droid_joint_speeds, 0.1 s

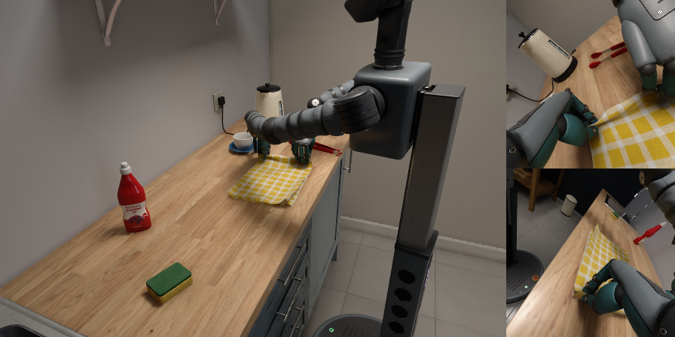R joints 70 62 -96 103 114 -49 -70, 362 -155 36, 0 3 -100, -6 100 3, 0, tips 16 35 125, 22 49 125, 8 50 127, -13 48 122, -28 49 109. L joints 66 -3 -75 42 84 -50 -36, 528 -120 36, 1 -2 -100, -33 94 -2, 0, tips 14 -35 124, 21 -50 125, 2 -49 126, -13 -47 122, -28 -49 109. Torso joints 846. Camera -202 962 639, 53 -72 -45, -82 -58 -4

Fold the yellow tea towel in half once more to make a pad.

[-0.05, 0.00, 0.00, -0.09, 0.06, -0.01, -0.13, 0.99, 0.000, 0.000, 0.000, 0.000, 0.000, 0.000, 0.000, 0.000, 0.000, 0.000, 0.000, 0.000, 0.000, 0.000, 0.000, 0.03, -0.17, -0.13, -0.33, 0.23, 0.09, -0.20, 1.00, 0.000, 0.000, 0.000, 0.000, 0.000, 0.000, 0.000, 0.000, 0.000, 0.000, 0.000, 0.000, 0.000, 0.000, 0.000, -0.006]
